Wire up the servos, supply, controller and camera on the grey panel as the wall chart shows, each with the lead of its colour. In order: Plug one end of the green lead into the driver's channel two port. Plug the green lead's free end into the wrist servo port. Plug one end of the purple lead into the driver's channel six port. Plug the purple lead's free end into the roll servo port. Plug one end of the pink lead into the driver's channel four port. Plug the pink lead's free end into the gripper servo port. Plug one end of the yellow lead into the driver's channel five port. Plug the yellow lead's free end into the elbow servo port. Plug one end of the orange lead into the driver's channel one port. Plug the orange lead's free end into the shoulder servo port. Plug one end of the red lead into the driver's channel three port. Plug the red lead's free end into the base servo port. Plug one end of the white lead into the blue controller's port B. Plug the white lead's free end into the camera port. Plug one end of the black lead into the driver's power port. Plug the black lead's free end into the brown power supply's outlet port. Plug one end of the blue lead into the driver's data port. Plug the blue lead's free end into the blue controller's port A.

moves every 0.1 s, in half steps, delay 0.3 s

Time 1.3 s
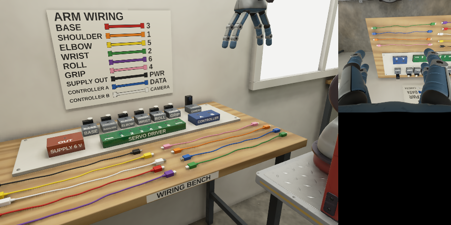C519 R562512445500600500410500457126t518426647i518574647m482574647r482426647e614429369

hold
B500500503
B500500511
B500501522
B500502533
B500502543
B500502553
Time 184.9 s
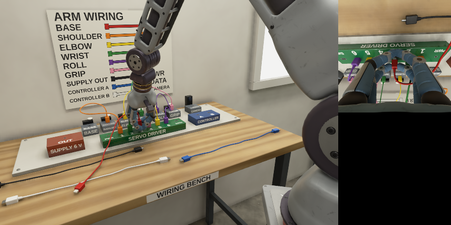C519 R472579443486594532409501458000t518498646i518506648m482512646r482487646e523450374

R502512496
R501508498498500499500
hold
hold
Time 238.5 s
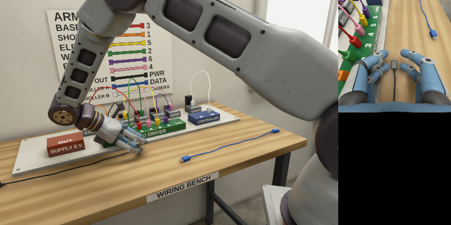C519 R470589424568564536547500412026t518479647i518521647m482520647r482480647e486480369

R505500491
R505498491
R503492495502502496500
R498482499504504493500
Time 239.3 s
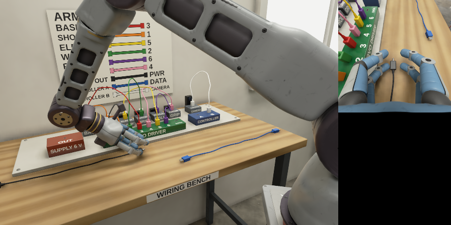C519 R472587422569562536546500411026t518479647i518521647m482521647r482480647e486479368

hold
hold
R499500502
hold
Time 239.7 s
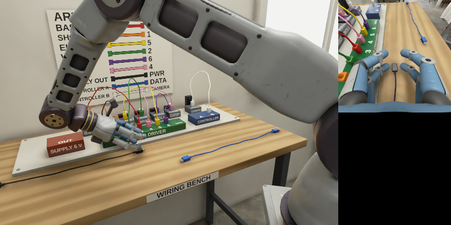C519 R471583422577553535542500409026t518479647i518521647m482521647r482480647e483484368

hold
hold
R500510500500496500500t500501499i500498499m500497499r500502499
R498520499500492500500t500506498i500490497m500490497r500510497
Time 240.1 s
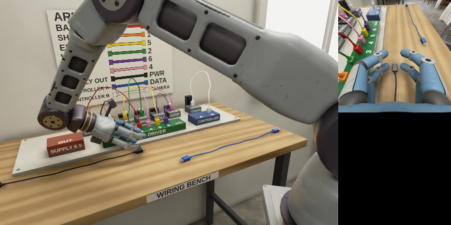C519 R470583422578551535541500409026t518479647i518521647m482521647r482480647e482484368

R498526499500492500500t500501499i500498499m500498499r500503499
R500524500502494501500t500506498i500491497m500491497r500509497
R500522500t500498502i500504502m500504502r500496502
R500514500500498500500
R499508502t500497502m500506502r500494502
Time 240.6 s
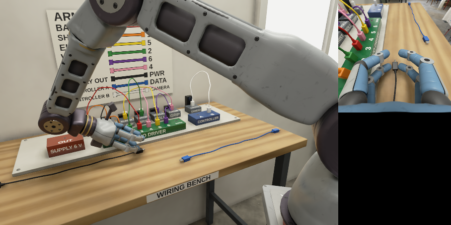C519 R470586422577551539545500411016t518483645i518515645m482515645r482485645e481485368

hold
R500500500m500501500r500499500
Rt500503500i500498500m500498500r500501500
Rt500506500i500495500m500495500r500505500
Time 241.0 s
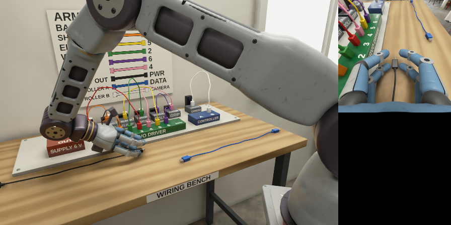C519 R470589422576551540547500412021t518481647i518518647m482518647r482482647e480487368

Rm500495500
Rt500506500i500495500m500495500r500505500
Rt500506500i500494500m500494500r500505500
Rt500506500i500494500m500499500r500500499
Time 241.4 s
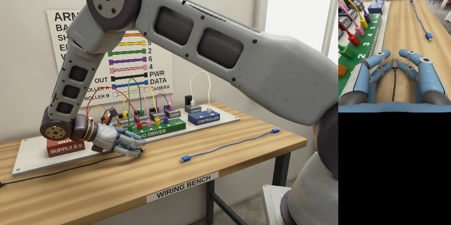C519 R470589422576551540547500412015t518485647i518516647m482517647r482484647e480487368

Rt500506500i500494500r500500499
Rt500505500i500494500m500500499
Rt500503498i500496498m500493497r500505498
Rt500511493i500483490m500479491r500519492
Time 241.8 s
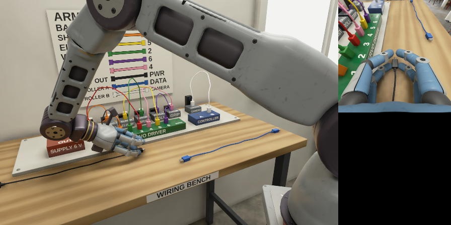C519 R470589422576552540547500412002t518492647i518510647m482515648r482485647e480487368

Rt500521486i500470479m500466481r500533482
Rt500528481i500462471m500458472r500542473
Rt500527482m500459472r500541473
R502498501m500459472
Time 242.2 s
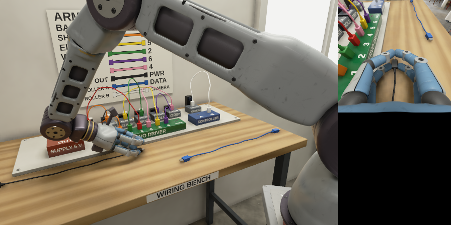C519 R470589422576551540547500412000t518495646i518506646m482513646r482486646e480487368

R506486501503504504500
R513474501504508509500
R525464496506514515500
R534462491506518519500
R544460483506520522500
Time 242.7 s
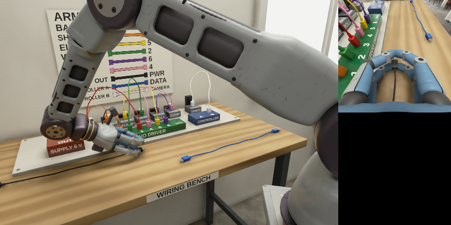C519 R471588422576552540546501411000t518496645i518506645m482512646r482487646e481486368

R551464478507522524500
R557468474508526527500
R558474473509526530500
R560478469510526528500
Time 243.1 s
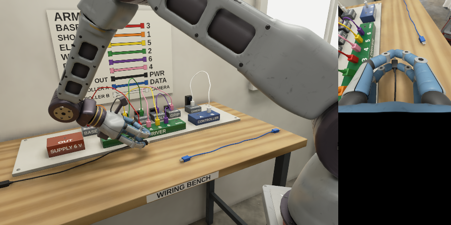C519 R477581420573560534535510407000t518496645i518506645m482512646r482487646e489474367

R561482467508526527500
R562486466508526527500
R562488466510526528500
R559490464510526528500
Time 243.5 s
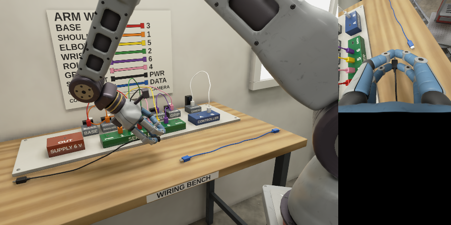C519 R489575414565572526514522403000t518496645i518506645m482512646r482487646e502459365

R555490466508526527500
R551490469508526527500
R546492470508526527500
R538492473508526527500
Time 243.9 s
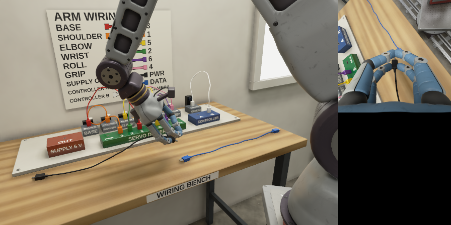C519 R501573407553582520491529405000t518496645i518506645m482512646r482487646e517447360

R530494478510526528500
R519492483510526528500
R508494489508526527500
R491494495508524527500
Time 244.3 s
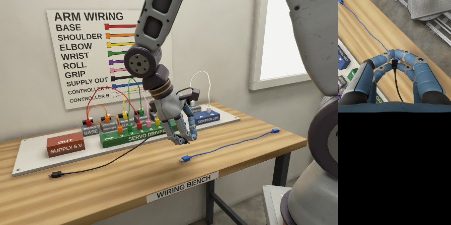C519 R510572400539590517468531410000t518496645i518506645m482512646r482487646e530439354

R475496504510524528500
R453496515510526528500
R434498525508526527500
R415500533508522527500
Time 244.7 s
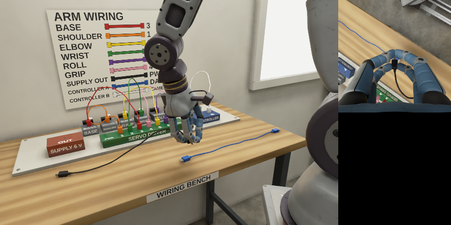C519 R512570398524596517446528420000t518496645i518506645m482512646r482487646e540435349

R403500540507520524500
R399500543508520523500
R398502544506520522500
R398504544506518522500
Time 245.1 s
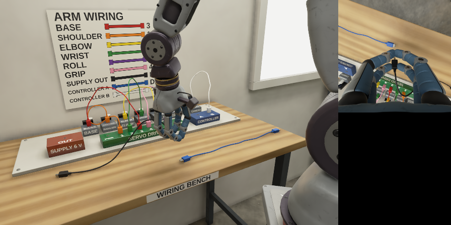C519 R499570403508597521428520433000t518496645i518506645m482512646r482487646e538435350

R400504545507516520500
R402504546506514517500
R403508547505512516500
R407512549506512515500
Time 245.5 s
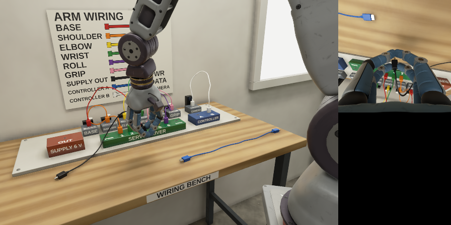C519 R477571412497597525417511445000t518496645i518506645m482512646r482487646e529440355

R417514548505510512500
R434518546502506508500
R453520540502504505500
R472518530
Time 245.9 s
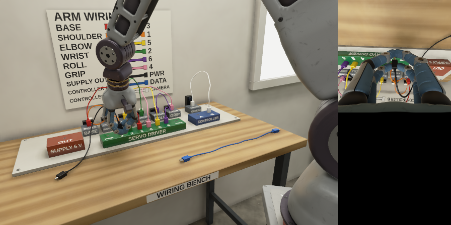C519 R457572422489595529411504454000t518496645i518506645m482512646r482487646e518447362

R484514521
R493506512
R497504505502500501500
hold
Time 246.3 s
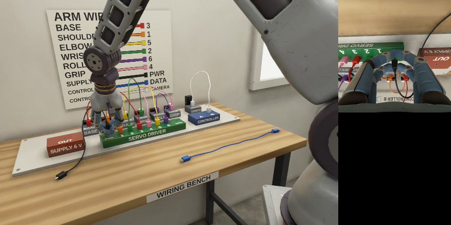C519 R446576430486594531410501457000t518496645i518506645m482512646r482487646e511454367

hold
hold
hold
R501502498499500502500
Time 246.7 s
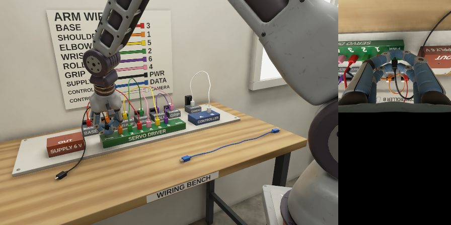C519 R445577432486594532410501457000t518496645i518506645m482512646r482487646e510455368

R500504496
R501508498
R500512500
R500512500
R500510500
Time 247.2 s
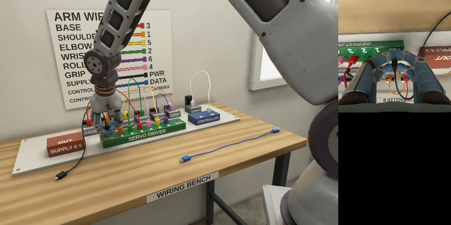C519 R445577431485594531410500457000t518496645i518506645m482512646r482487646e510455368

R500510500498500499500
R501510498493500496500
R503510495488500493500
R503512495482500490500
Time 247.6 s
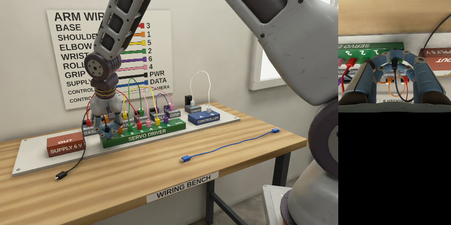C519 R445580431485594531410500457000t518496645i518506645m482512646r482487646e509456369

R503514495482500492500
R503516495487500495500
R502518496
R502518496
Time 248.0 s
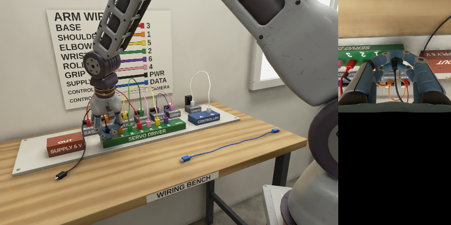C519 R445580431489596525410500457000t518496645i518506645m482512646r482487645e508457371

R502522496496500498500
R502526496
R502528496
R500500500500500500500
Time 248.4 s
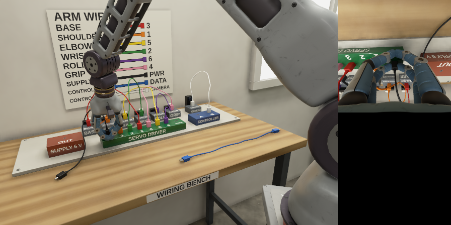C519 R445581430490597520409500457000t518496645i518506645m482512645r482487645e508459372

R501500498496500498500m500460474
R501502498496500498500m500460473
hold
R501504498
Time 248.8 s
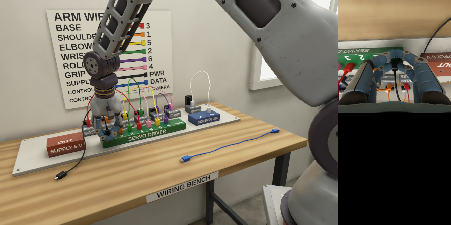C519 R445582430490597521409499458000t518496645i518506645m482512645r482487645e508458372

hold
R500500500500500500500
hold
hold
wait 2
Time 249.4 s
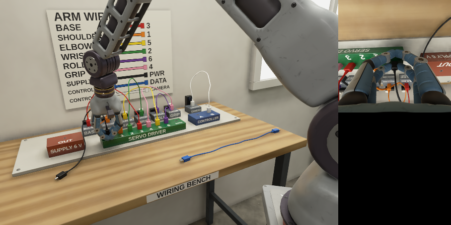C519 R445581430490597520409499458000t518496645i518506645m482512645r482487646e508459372

Rt500521486i500469478m500465478r500535478
Rt500505495i500487492m500483491r500518491
Rt500489501i500507501m500502500r500500499
Rt500486502i500513502m500507501r500495501
Rm500507501r500495501
Rm500506501r500495501
Rm500502500
hold
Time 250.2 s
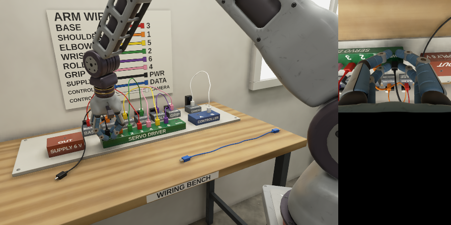C519 R445581430490597520409500458011t518485646i518512646m482516646r482484646e508459372

R506498489498500499500m500499500
R514496474
R522490455498500499500
R526484441498500499500t500499500i500501500r500501500
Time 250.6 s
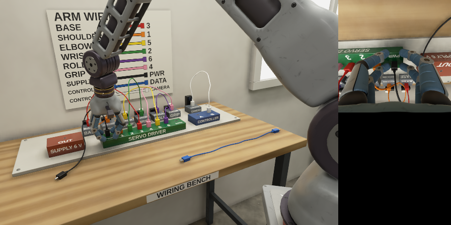C519 R445581430490597520409500458020t518482647i518518647m482519646r482481646e508459372

R520472435489504499500t500498500i500502500m500501500r500499500
R505458437479510497500t500499500i500501500r500501500
R491452445470514497500t500498500i500503500m500503500r500498500
R482452454465516497500t500499500i500501500m500501500r500500499
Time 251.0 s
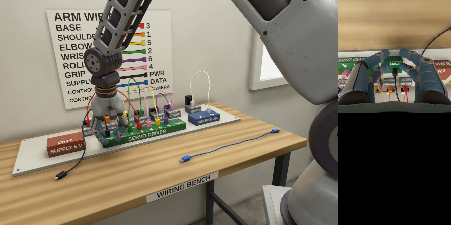C519 R450579420491598518409500458021t518481647i518518647m482519646r482480647e511454367

R475460466465516497500t500498500i500503500m500503500r500498500
R472470473465516497500t500499500i500501500m500501500r500499500
R469480478465518497500t500498500i500502500m500502500r500498500
R468484483464518499500
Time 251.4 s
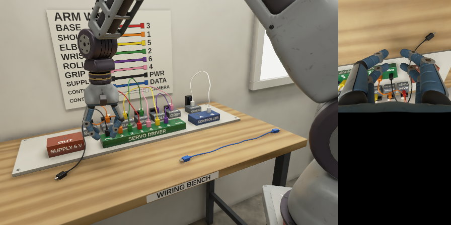C519 R448569409494600499405494468025t518479647i518521647m482521647r482480646e514450364

R468488487464516499500
R469492490465516497500
R467496489465516497500
R467498489467516498500
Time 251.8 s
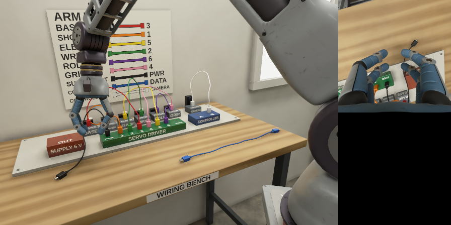C519 R442565404494597475402489482029t518477647i518522647m482522647r482478646e510455368

R468500492467516498500
R468502492465518497500
R468506492465518497500
R469510490466518500500
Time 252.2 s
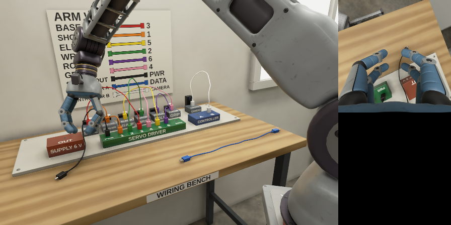C519 R435564401492588454401489496030t518477647i518523647m482523647r482478646e505463375

R470516488466516500500
R473522487465516497500
R474530486467516498500
R477534483470516497500
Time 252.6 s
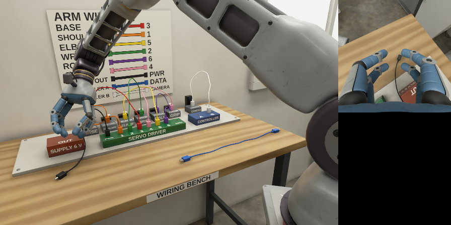C519 R428565398486575435401492512030t518477647i518523647m482523647r482478646e500472382

R482538483474514497500
R486540483479510500500
R492534486484508500500
R494526490489506499500
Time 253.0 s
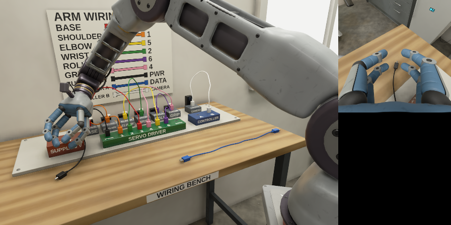C519 R423571395480559422403498524030t518477647i518523647m482523647r482478646e496483388

R497518494494504499500
hold
hold
hold
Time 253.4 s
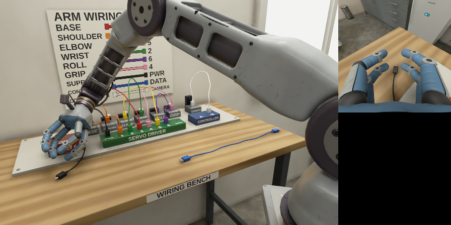C519 R421577392476551418404502529030t518477647i518523647m482523647r482478646e494490391

hold
R502510501502508501500t500502500i500498500m500498500r500501500
R503522499502516501500t500505499i500494498m500494499r500505499
R504532500502522501500t500502500i500498500m500499500r500501500
R502536501502522501500
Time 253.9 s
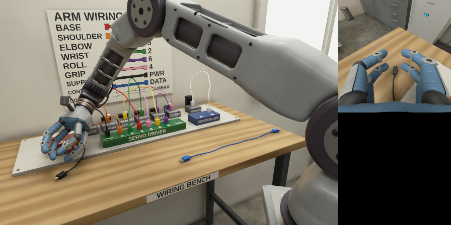C519 R421578392475551418404502530030t518477647i518523647m482523647r482478646e494491391

R502536501501518503500i500502501r500499501
R500532500502512501500t500499500m500501500
R502524501
R500516500500502500500
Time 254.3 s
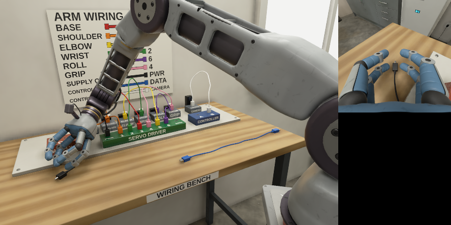C519 R421584392463551423410500543024t518480647i518520647m482521646r482479646e495489391

R500510500
hold
hold
Rt500504500i500496500m500497500r500504500
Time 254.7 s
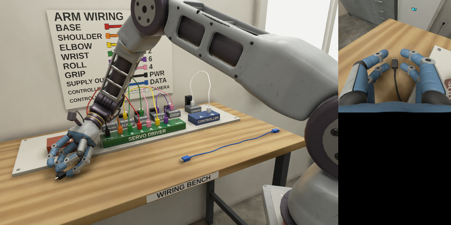C519 R421589392460551424412500547026t518479647i518521647m482521646r482479647e495490392

Rt500505500i500495500m500496500r500505500
Rt500505500i500495500m500496500r500505500
Rt500505500i500494500m500496500r500505500
Rt500505500i500495500m500496500r500505500
Rt500505500i500494500m500496500r500505500
Rt500505500i500494500m500498500r500501500
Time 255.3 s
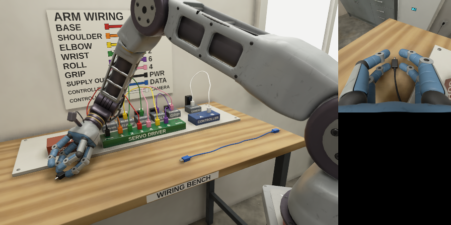C519 R421589392460551424412500547017t518484647i518517647m482518646r482483647e495490392

Rt500505500i500494500m500501500
Rt500505500i500494500
Rt500503500i500497500m500498500r500503499
Rt500506496i500489494m500487495r500514494
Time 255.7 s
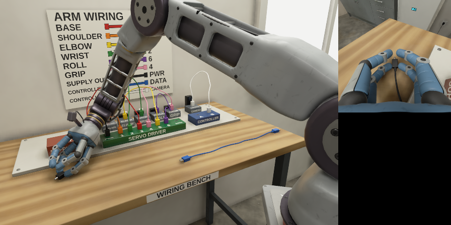C519 R421589392460551424412500547005t518490647i518511647m482516647r482486647e495490392

Rt500516491i500475485m500472487r500528486
Rt500525483i500464472m500460475r500539474
Rt500527482i500463471m500458472r500541471
hold
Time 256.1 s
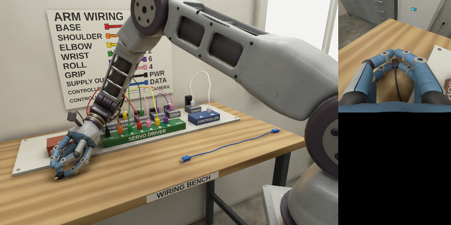C519 R421589392460551424412500547000t518493647i518506647m482516647r482487647e495490392

Rm500459473r500540472
hold
R502492501504498500500
R504478505509496500500
R505462507515492501500
R506454506521490500500
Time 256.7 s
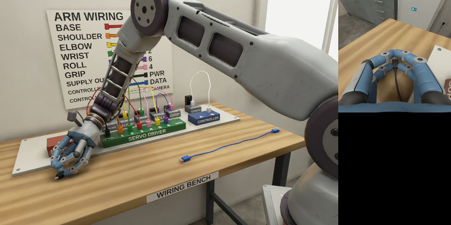C519 R421589392460551424412500547000t518495645i518504645m482514646r482489646e495490392

R505448503526486498500
R505450503530484498500
R504454500532482499500
R505460496534482500500
